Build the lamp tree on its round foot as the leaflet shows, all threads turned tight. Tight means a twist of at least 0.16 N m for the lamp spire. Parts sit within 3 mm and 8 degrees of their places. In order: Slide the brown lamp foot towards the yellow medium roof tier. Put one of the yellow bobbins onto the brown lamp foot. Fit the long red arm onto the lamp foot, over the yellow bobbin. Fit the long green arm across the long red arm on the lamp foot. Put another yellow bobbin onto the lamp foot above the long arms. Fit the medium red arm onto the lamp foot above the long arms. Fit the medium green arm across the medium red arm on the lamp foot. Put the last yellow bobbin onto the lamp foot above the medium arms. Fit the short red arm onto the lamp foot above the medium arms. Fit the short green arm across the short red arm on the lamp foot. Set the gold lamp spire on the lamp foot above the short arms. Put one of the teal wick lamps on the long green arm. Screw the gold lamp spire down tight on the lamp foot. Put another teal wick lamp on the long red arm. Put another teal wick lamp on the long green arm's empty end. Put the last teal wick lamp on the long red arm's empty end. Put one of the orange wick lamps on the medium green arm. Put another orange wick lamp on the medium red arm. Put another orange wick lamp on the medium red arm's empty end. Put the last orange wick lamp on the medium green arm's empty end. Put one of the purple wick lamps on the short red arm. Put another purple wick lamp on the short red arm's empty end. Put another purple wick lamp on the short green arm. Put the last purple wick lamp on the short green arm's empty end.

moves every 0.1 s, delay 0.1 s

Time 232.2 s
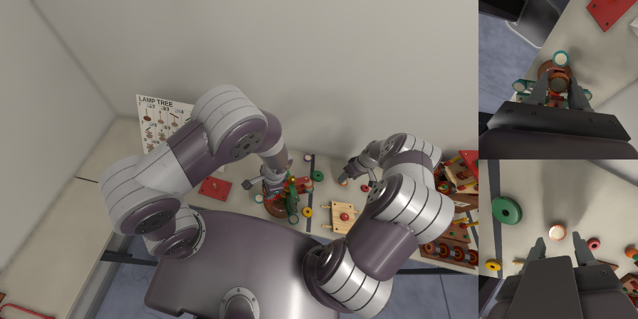C559 R618706343500600500596500528056e591596305 L522674316500600500479500598039e493556295

hold
hold
hold
R499510499 L499504499
R498520500 L499508499
R498524500 L499510499
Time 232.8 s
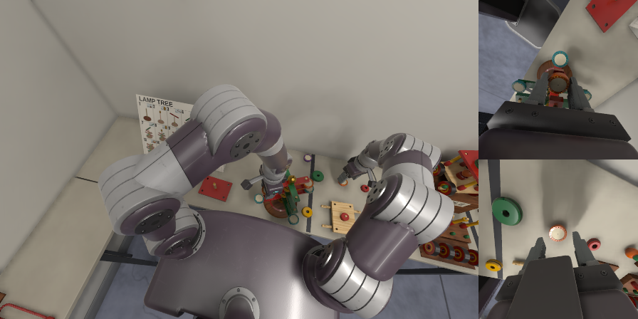C559 R618707343500600500596500528056e591597305 L522675316500600500479500598039e493557296

R499520500 L499508500
R499512499 L499505499
hold
hold
R499498499500501500476
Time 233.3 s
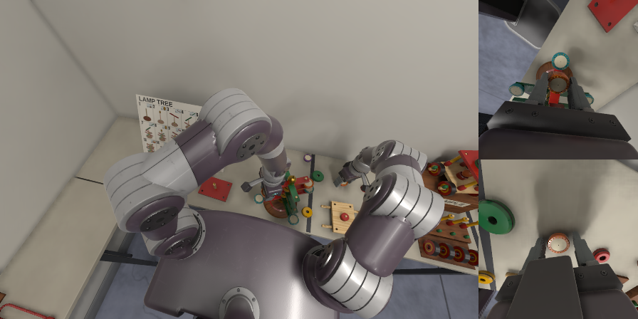C559 R617716343500600500596500528056e591605306 L522678316500600500479500598039e495559296

hold
hold
hold
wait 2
R499499500501500499490
hold
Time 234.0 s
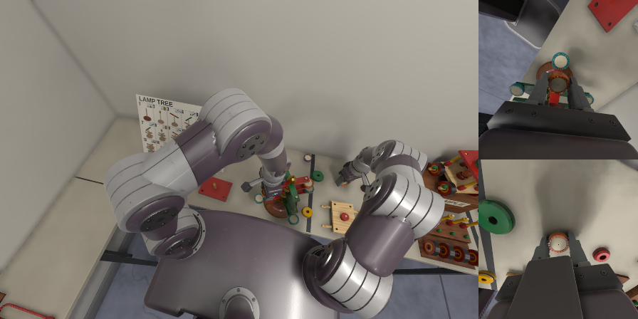C559 R618716343500600500596500527039e592605307 L522678316500600500479500598039e495559297

R499499499500500500500
L498500499
hold
hold
L499499499
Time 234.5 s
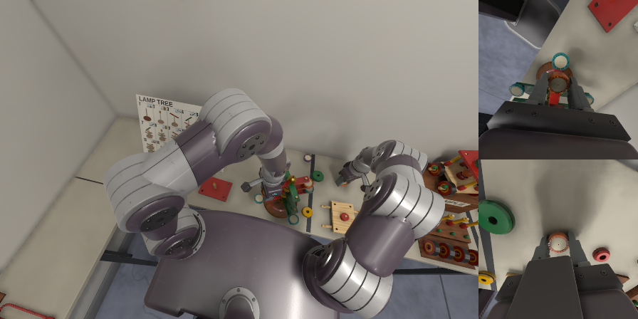C559 R618716343500600500596500527039e592605306 L522678316500600500479500598039e495559297

hold
hold
hold
L499500500
L499500501500499500517
hold
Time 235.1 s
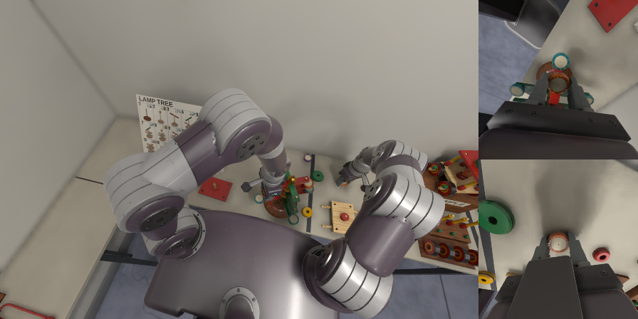C559 R618716343500600501596500527039e592605306 L522679316500600500479500598039e495559297

hold
hold
R499497500 L497497499
R498488499 L490489498
R496477498 L480483497
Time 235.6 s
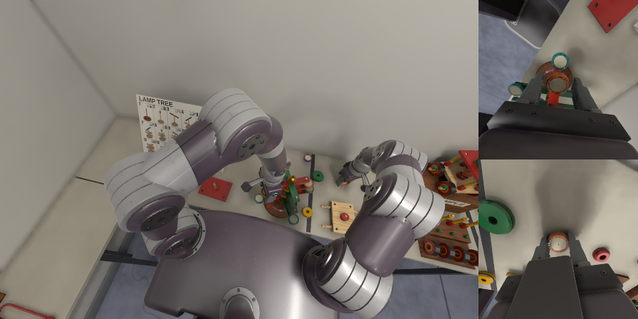C559 R618716343500600500596500527039e591605306 L522678316500600500478500598056e495559297

R487468494 L465489498
R478465491500501500500 L453500500
R469467488 L447507501
R465469486499501501500 L445511502
R463470485499502501500 L443512502
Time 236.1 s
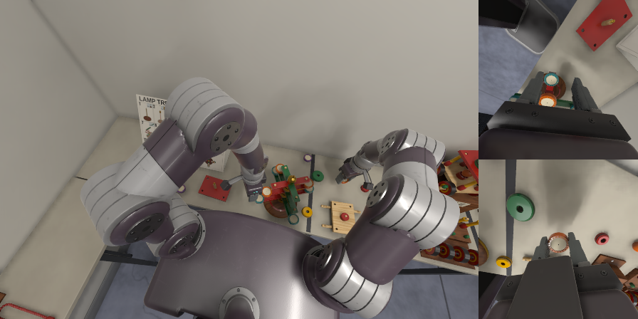C559 R610701340501600501596499527039e586588304 L504675316501600500478500598056e484554296

R464472486 L443512502501499501500
R469477487 L443512502
R477483490499501501500 L443512503
R488491495 L444512507e466510516
R495497498 L445513511e462511513
